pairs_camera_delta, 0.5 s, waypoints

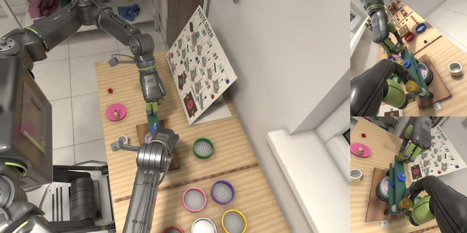R -48 106 821, -1 50 86, 23 -84 49, 22, tips 15 28 124, 24 65 125, 5 65 125, -10 41 57, -21 41 52. L -90 -35 910, -1 56 83, -32 -79 53, 21, tips 16 -29 124, 24 -66 125, 6 -65 125, -10 -41 57, -21 -40 52. Base. Camera 916, 2 -53 -85

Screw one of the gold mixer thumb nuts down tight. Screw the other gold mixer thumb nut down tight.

R: position x=-1 y=+0 z=+1 rotation rx=-1.3 ry=+27.9 rz=+44.3 grip=-15 thumb thumb_x=+2 thumb_y=+15 thumb_z=-5 index index_x=-2 index_y=-9 index_z=-3 middle middle_x=+0 middle_y=-8 middle_z=-4 ring ring_x=+0 ring_y=+2 ring_z=-2 little little_x=+0 little_y=+1 little_z=-1 | L: position x=+0 y=+0 z=+0 rotation rx=-1.2 ry=+27.9 rz=+44.5 grip=-15 thumb thumb_x=+0 thumb_y=-17 thumb_z=-5 index index_x=-2 index_y=+9 index_z=-2 middle middle_x=+0 middle_y=+9 middle_z=-3 ring ring_x=-1 ring_y=-1 ring_z=-1 little little_x=+0 little_y=-1 little_z=-1
